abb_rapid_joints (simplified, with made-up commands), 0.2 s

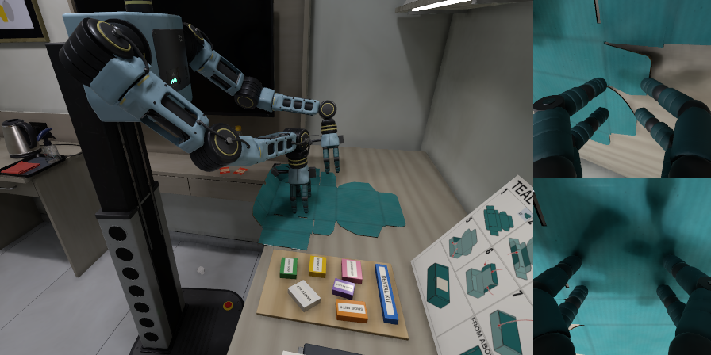R joints 39 -8 -64 56 25 -80 -26, 457 60 869, 12 -2 -99, 14 99 0, 82, tips 19 -49 131, 19 49 131, -19 48 131, -19 -48 131. L joints 40 25 -33 53 59 -74 -95, 575 240 906, 12 -36 -93, 16 93 -34, 34, tips 19 27 132, 19 -23 131, -19 -23 131, -19 23 131. Torso joints 863. Base. Camera 420 -767 1389, -9 88 -46, 100 8 -2
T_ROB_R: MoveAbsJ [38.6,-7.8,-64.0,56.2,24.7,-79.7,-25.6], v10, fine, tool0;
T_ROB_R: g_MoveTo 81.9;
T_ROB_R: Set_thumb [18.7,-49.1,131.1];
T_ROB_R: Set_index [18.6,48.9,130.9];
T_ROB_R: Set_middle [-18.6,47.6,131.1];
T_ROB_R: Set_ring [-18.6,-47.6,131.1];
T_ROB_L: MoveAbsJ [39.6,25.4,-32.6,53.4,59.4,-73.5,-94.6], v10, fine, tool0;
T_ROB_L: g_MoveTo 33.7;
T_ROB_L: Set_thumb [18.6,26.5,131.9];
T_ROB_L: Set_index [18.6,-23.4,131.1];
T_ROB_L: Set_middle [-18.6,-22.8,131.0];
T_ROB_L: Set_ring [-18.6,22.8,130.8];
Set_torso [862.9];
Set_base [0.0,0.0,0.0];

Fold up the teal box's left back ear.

T_ROB_R: MoveAbsJ [38.4,-8.5,-64.7,54.0,23.7,-78.4,-25.0], v50, fine, tool0;
T_ROB_R: g_MoveTo 67.0;
T_ROB_R: Set_thumb [19.4,-44.7,132.0];
T_ROB_R: Set_index [18.6,45.9,132.8];
T_ROB_R: Set_middle [-18.6,48.0,131.1];
T_ROB_R: Set_ring [-18.6,-47.9,131.1];
T_ROB_L: MoveAbsJ [39.4,25.9,-32.6,57.3,59.2,-75.5,-91.5], v80, fine, tool0;
T_ROB_L: g_MoveTo 18.7;
T_ROB_L: Set_thumb [18.6,20.6,130.8];
T_ROB_L: Set_index [18.6,-23.8,131.1];
T_ROB_L: Set_middle [-18.6,-22.9,130.9];
Set_torso [862.1];
Set_base [0.0,0.1,0.0];
